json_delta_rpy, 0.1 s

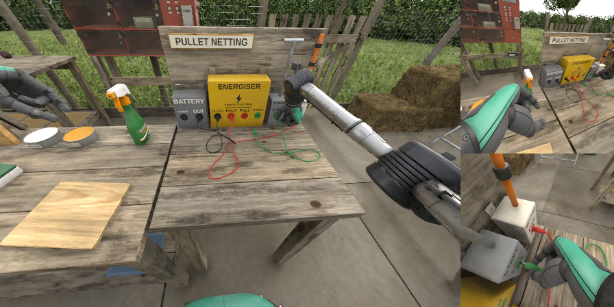R 742 -280 66, 49 36 -79, -1 -91 -41, 2, tips 15 34 124, 16 58 126, 7 45 64, -10 42 57, -22 42 52. L 510 335 248, -2 -64 -77, -100 4 -1, 11, tips 15 -28 125, 15 -66 125, 6 -43 74, -10 -40 66, -21 -39 60. Base. Head -5 32. Camera 182 -8 420, 71 -7 -70, -9 -100 2

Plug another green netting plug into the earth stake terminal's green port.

{"right": {"position": {"x": 0.4, "y": -0.3, "z": -0.1}, "grip": 0.00, "thumb": {"thumb_x": 0.3, "thumb_y": 2.8, "thumb_z": -1.6}, "index": {"index_x": 0.9, "index_y": -3.1, "index_z": -2.0}, "middle": {"middle_x": 0.0, "middle_y": 0.0, "middle_z": -1.2}}, "base": {"forward": -0.1, "left": -0.2, "turn_left": 0.0}}
